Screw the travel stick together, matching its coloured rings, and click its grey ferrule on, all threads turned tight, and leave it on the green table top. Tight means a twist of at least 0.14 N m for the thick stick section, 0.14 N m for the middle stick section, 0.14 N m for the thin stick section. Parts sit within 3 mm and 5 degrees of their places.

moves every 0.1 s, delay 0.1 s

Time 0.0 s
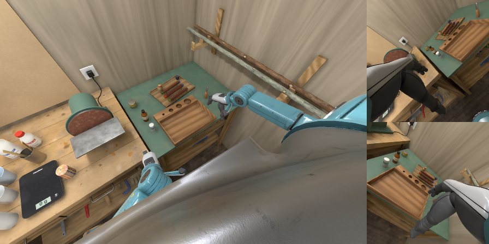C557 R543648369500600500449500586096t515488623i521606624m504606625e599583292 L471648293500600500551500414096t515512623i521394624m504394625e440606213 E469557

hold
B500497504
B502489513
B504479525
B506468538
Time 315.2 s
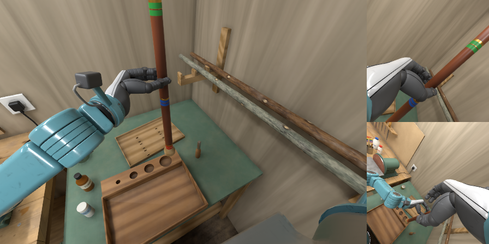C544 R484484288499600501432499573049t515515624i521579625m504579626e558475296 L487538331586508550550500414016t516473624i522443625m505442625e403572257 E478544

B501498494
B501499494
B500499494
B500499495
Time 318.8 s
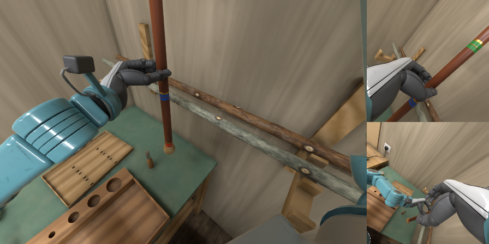C544 R484484286498600501432498573050t515515624i521579625m504579626e549481301 L488532329586508550550500414016t516473624i522443625m505442625e403569260 E478544

R500501499
hold
hold
hold
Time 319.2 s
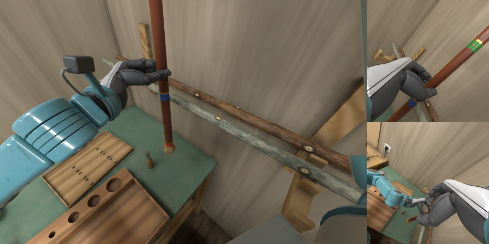C544 R484485286499600501432498573050t515515624i521579625m504579626e549481302 L488532329586508550550500414016t516473624i522443625m505442625e403569259 E478544

hold
hold
L500499500
hold
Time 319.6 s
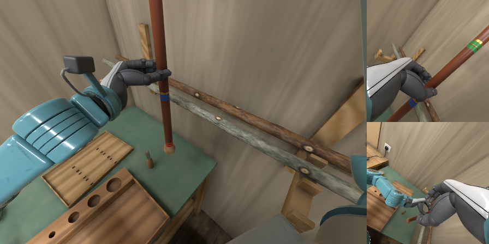C544 R484485286499600501432498573050t515515624i521579625m504579626e549481302 L488532329586508550550500414016t516473624i522443625m505442625e403569259 E478544

L499498500500500501500
L496497499499501503500
L492495499499503506500
L487492499498506511500
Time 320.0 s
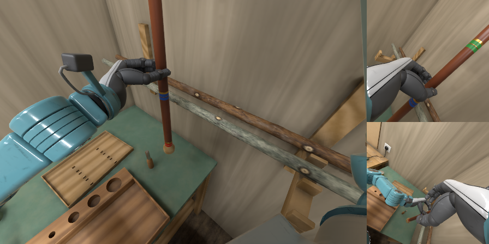C544 R484485286498600501432498573050t515515624i521579625m504579626e549481302 L487532329586509550550500413016t516473624i522443625m505442625e402567260 E478544

L482491499498507515500
L477490498498508518500
L475492497498510521500
L475495497498510521500
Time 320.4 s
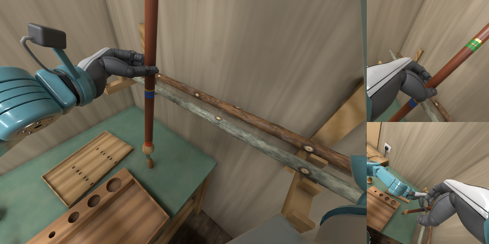C544 R484485286498600501432498573050t515515624i521579625m504579626e549481302 L479529328586532539538508408016t516473624i522443625m505442625e389549255 E478544

L475500497499510521500
L476507497500510521500e484475484
L476513498501510521500e487482485
L476521498502510521500e490490486
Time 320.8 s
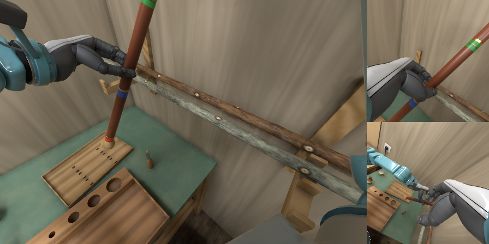C544 R484484286498600501432498573050t515515624i521579625m504579626e549481302 L469531327579555528523516404016t516473624i522443625m505442625e383540250 E478544

L476528497503510521500
L477534496503510521500
L477538497504510521500
L478542497505510521500
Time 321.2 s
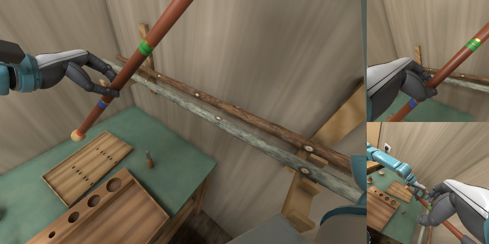C544 R484484286498600501432498573050t515515624i521579625m504579626e549481302 L458543325562576520503523403016t516473624i522443625m505442625e379538244 E478544

L478543496505510520500
L479544496505509519500
L480545496506509518500t505461482i498525488e494510486
L480546496507509518500e495508487
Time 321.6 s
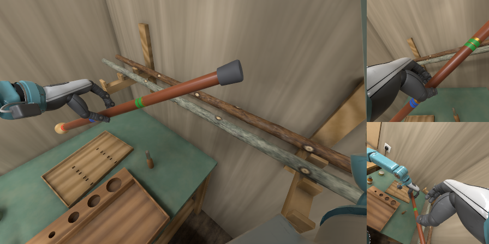C544 R484484286499600501432498573050t515515624i521579625m504579626e549481302 L447565324538590519479529407016t516473624i522443625m505442625e376544237 E478544

L481545496507509517500
L482544498507508516500
L485541502507507514500
L492533511506506512500
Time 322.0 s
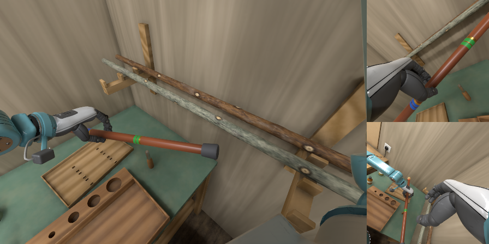C544 R484484286499600501432498573050t515515624i521579625m504579626e549481302 L438585323518595525460531414015t518473624i520442625m505442625e375549233 E478544

L500523522504504509500
L508512533502502505500t502462483
L514504541501501502500
L517499547
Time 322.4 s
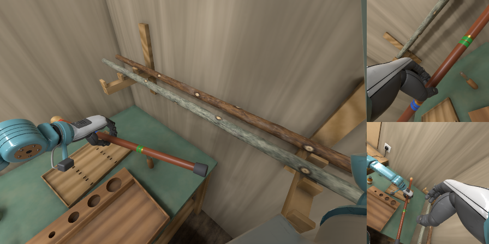C544 R484484286499600501432498573050t515515624i521579625m504579626e549481301 L438593332510595529453530417015t518472624i520442625m505442625e379552239 E478544

L518499548t501462483e529497541
L518500547e532496539
L516504542e532499533
L513513534e530505525
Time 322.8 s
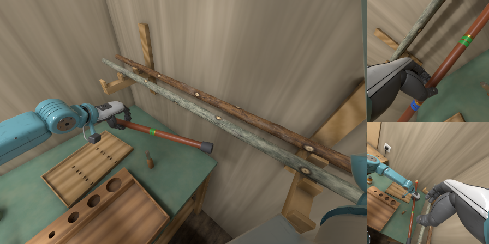C544 R484484286499600501432498573050t515515624i521579625m504579626e549481301 L445594352509595529452530418015t518472624i520442625m505442625e391552256 E478544

L509525524e525512517
L505537513t500462483e519518509
L501545505e515522503
L500549501e515524500
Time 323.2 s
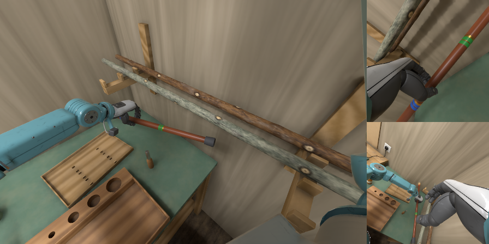C544 R484484286499600501432499573050t515515624i521579625m504579626e549480301 L449607363509595530452530418015t518472624i520442625m505442625e404559265 E478544

L500550500e517525500
L501548500e520525500
L500544500e522524500
L499537500e523521500
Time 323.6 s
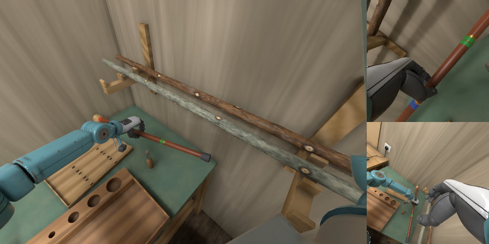C544 R484484286499600501432499573050t515515624i521579625m504579626e549481301 L450628363510595530452531418015t517472624i520442625m505442625e412570265 E478544

L499531500e523519500
L500524500e521515501
L500519500e518510501
L500512501t500462483i500525488e514506502
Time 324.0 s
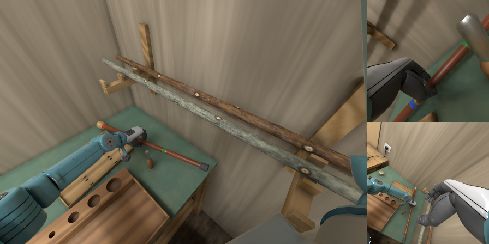C544 R484485286499600501432499573050t515515624i521579625m504579626e549481302 L449640363510595530452531418015t516472624i520442625m505442625e419576264 E478544

L500508500e510504501
L500504500e506502501
Le503500501
hold
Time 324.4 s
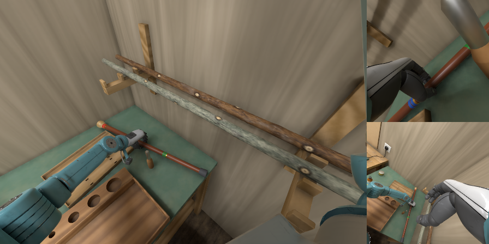C544 R484485286499600501432498573050t515515624i521579625m504579626e549481302 L449644363509595530452531418015t515472624i519443625m505442625e424578265 E478544

hold
hold
hold
hold
L500499500
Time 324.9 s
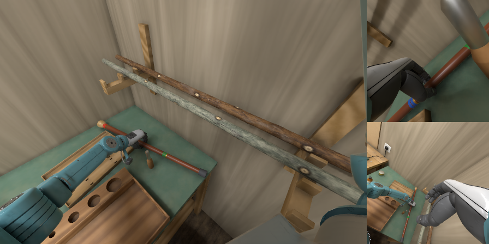C544 R484485286499600501432498573050t515515624i521579625m504579626e549481302 L449644363509595530452531418015t515472624i519442625m505442625e424578265 E478544

hold
hold
hold
L500500500t500472490i500518492m500511495
L499501500t500492498i500505498m500503499
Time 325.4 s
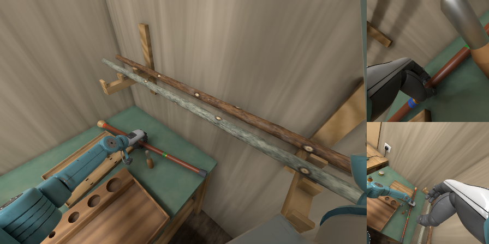C544 R484485286499600501432498573050t515515624i521579625m504579626e549481302 L449644363509595530452531418015t515472624i519442625m505442625e424578265 E478544

Lt500501500i501499500m500499500
Lt500501500i501499500m500499500
Lt500502500i500499500m500499499
Lt500503500i500499500m500499499
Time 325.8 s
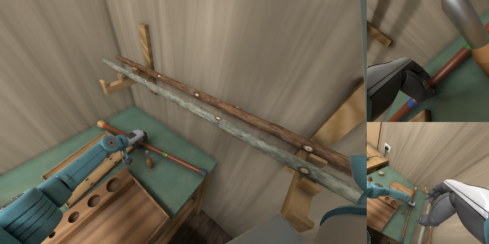C544 R484485286498600501432498573050t515515624i521579625m504579626e549481302 L449644363509595530452531418019t515473624i519439626m505439626e424578265 E478544

Lt500507500i500493499m500494499
Lt500513501i501486499m500486500
Lt500515501i502485499m499486500
L500502499t500515501i501492500m499492500
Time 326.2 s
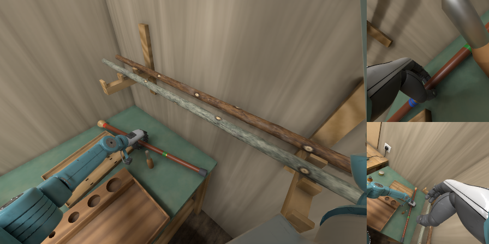C544 R484485286499600501432498573050t515515624i521579625m504579626e549481302 L449644363509595530452531418034t515477623i520429625m505429625e424577265 E478544

Lm499498500
Lt500512501i500501501
Lt500512501
hold
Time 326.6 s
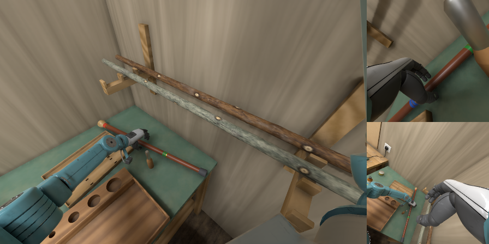C544 R484485286498600501432498573050t515515624i521579625m504579626e549481302 L449644364509595530452531418043t515482624i520424625m504424625e424577265 E478544

Lt500511501
hold
hold
hold
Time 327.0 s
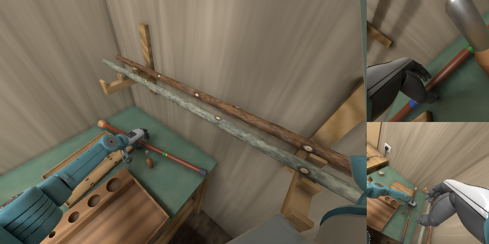C544 R484485286498600501432498573050t515515624i521579625m504579626e549481302 L449643364509595530452531418044t515484624i521425626m504424625e424577266 E478544

L499505498t500510500
L499503498
L499500498
L499495498
L499487499
